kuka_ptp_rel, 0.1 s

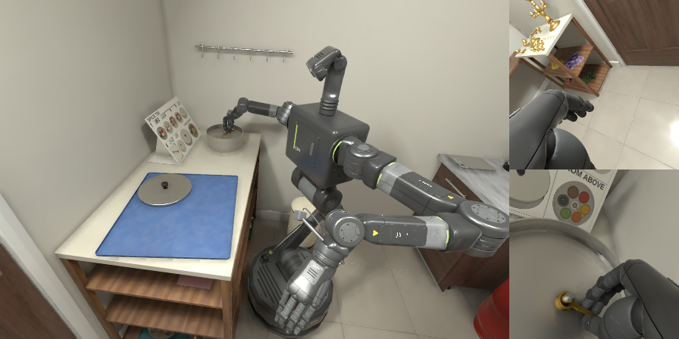R joints 120 135 -109 105 50 -67 38, 144 -713 86, 1 0 -100, 46 -89 1, 4, tips 14 37 124, 24 55 125, 7 56 125, -10 43 56, -22 42 51. L joints 82 97 -81 124 62 -65 53, 377 452 168, 0 0 -100, -94 -34 0, 96, tips 15 12 123, 21 -106 124, 4 -106 125, -13 -107 122, -28 -104 102. Torso joints 329. Base. Camera 620 681 747, -37 -75 -55, -91 41 5

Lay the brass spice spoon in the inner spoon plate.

R: GRIP(3.2)
R: SET_thumb({thumb_x -0.5, thumb_y -3.5, thumb_z 1.0})
R: SET_index({index_x 0.1, index_y 2.0, index_z 0.5})
R: SET_middle({middle_x 0.0, middle_y 2.0, middle_z 0.5})
